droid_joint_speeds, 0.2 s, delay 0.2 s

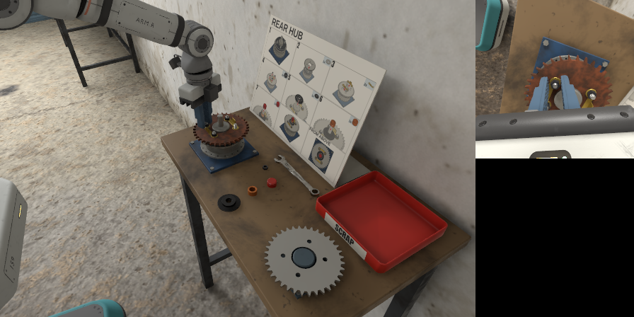R joints -14 41 81 0 59 -108, 667 153 97, 0 0 -100, 84 54 0, 18. Torso joints 483. Base. Camera 498 -594 605, 25 72 -65, 93 -36 -4

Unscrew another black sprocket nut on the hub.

[0.01, 0.02, -0.03, 0.00, 0.01, 2.21, 0.83, 0.000, 0.000, 0.000, 0.00]
